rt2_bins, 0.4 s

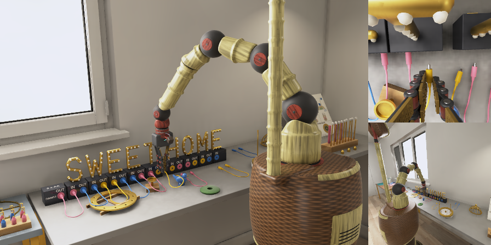R 633 249 70, 5 -1 -100, 0 -100 1, 10. Base. Camera -816 1037 671, 82 -52 -22, -54 -84 -3

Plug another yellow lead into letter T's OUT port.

0 140 128 112 129 128 130 255 128 128 128
